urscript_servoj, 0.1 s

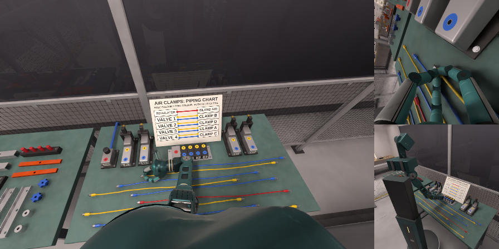R joints 38 19 43 87 -100 62, 469 -24 24, 37 69 -62, -29 -55 -78, 1, tips 0 -2 152, 10 6 152, -11 6 152. Torso joints 791. Base. Head -34 51. Camera 93 -43 830, 52 -35 -78, -56 -83 0
servoj([0.6658, 0.3342, 0.7513, 1.5118, -1.7435, 1.0802])
rq_move(253)
set_thumb([0.000, -0.002, 0.152])
set_index([0.010, 0.006, 0.152])
set_middle([-0.011, 0.006, 0.152])
set_torso([0.791])
set_base([0.000, 0.000, 0.0000])
set_head([-0.5930, 0.8889])

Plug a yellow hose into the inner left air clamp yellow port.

servoj([0.6670, 0.2814, 0.9220, 1.5344, -1.7516, 1.1983])
rq_move(255)
set_thumb([0.000, 0.003, 0.148])
set_index([0.001, 0.001, 0.148])
set_middle([-0.003, 0.002, 0.147])
set_base([0.000, 0.000, -0.0002])
